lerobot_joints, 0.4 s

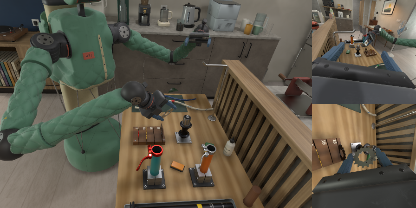R joints 63 41 -51 110 -95 66 -93, 787 -57 940, 26 71 -66, 35 56 75, 67. L joints 22 58 9 124 117 -54 146, 637 342 1116, 44 -89 -7, -89 -43 -12, 110. Torso joints 500. Camera 1176 -598 1468, -52 62 -59, 73 68 7
{"right_j1.pos": 63.3, "right_j2.pos": 41.5, "right_j3.pos": -51.3, "right_j4.pos": 110.4, "right_j5.pos": -94.6, "right_j6.pos": 66.4, "right_j7.pos": -93.0, "right_grip.pos": 61, "left_j1.pos": 21.9, "left_j2.pos": 57.6, "left_j3.pos": 8.9, "left_j4.pos": 124.3, "left_j5.pos": 116.9, "left_j6.pos": -54.2, "left_j7.pos": 146.1, "left_grip.pos": 100, "t1.pos": 499.6}

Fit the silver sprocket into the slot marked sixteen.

{"right_j1.pos": 65.4, "right_j2.pos": 42.2, "right_j3.pos": -53.3, "right_j4.pos": 110.5, "right_j5.pos": -93.4, "right_j6.pos": 71.2, "right_j7.pos": -109.0, "right_grip.pos": 45, "left_j1.pos": 21.9, "left_j2.pos": 57.6, "left_j3.pos": 8.9, "left_j4.pos": 124.3, "left_j5.pos": 117.0, "left_j6.pos": -54.3, "left_j7.pos": 146.1, "left_grip.pos": 100, "t1.pos": 499.7}
